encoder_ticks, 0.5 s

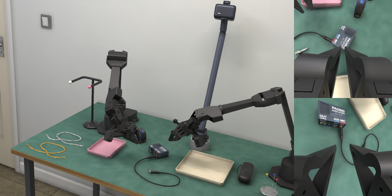R joints 26 3 122 46 62 25, 296 -212 92, -26 59 -77, 49 77 42, 28. L joints 69 24 87 -151 -38 -47, 206 -82 107, -9 -61 -79, -99 13 1, 7. Camera 1720 479 904, -85 -39 -35, -44 89 7
2339,2086,3441,2575,2756,2335,28,2833,2326,3038,335,1616,1516,7

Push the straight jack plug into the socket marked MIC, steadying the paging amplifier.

done
